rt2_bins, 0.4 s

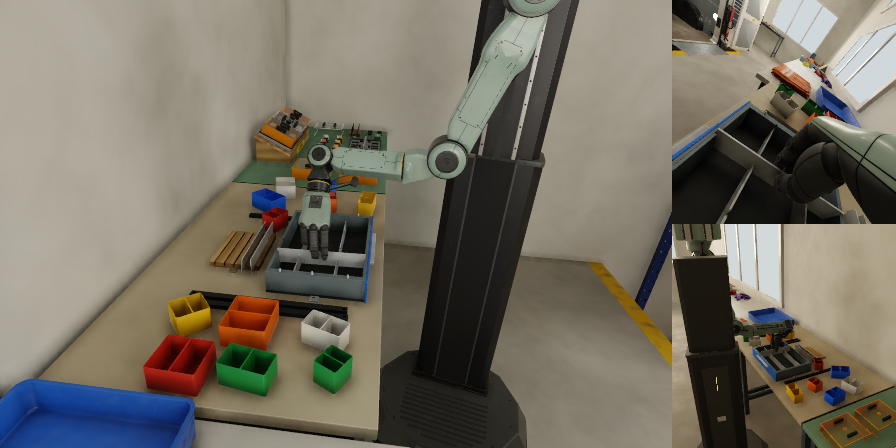R 256 -403 69, 4 4 -100, 98 22 5, 0, tips 19 48 148, 30 64 150, 8 65 149, -14 52 67. Base. Camera 1214 -26 653, -85 -30 -43, -35 94 4

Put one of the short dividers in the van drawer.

0 128 129 124 126 123 128 255 128 128 128 128 128 128 128 128 128 128 128 128 128 128 128
